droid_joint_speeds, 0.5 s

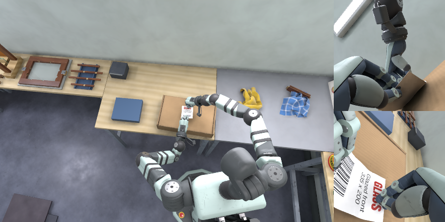R joints 82 13 77 60 35 -1 -91, 610 8 103, 1 1 -100, 64 76 1, 0, tips 13 41 102, 20 39 104, 5 39 104, -9 37 47. L joints 51 30 62 95 -73 27 -131, 524 44 126, 75 -32 -58, -56 17 -81, 0, tips 13 -35 104, 18 -43 104, 5 -41 104, -8 -37 47. Torso joints 778. Base. Camera 65 202 1397, 39 -3 -92, -17 -98 -4

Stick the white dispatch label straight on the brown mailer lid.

[-0.01, 0.00, -0.01, -0.01, -0.02, 0.00, -0.01, 1.00, -0.009, -0.044, 0.022, 0.010, 0.025, 0.011, 0.002, 0.024, 0.014, 0.000, -0.004, 0.006, 0.00, 0.00, 0.00, 0.00, 0.00, 0.00, 0.00, 1.00, 0.000, 0.000, 0.000, 0.000, 0.000, 0.000, 0.000, 0.000, 0.000, 0.000, 0.000, 0.000, 0.000, 0.000, 0.000, 0.000]
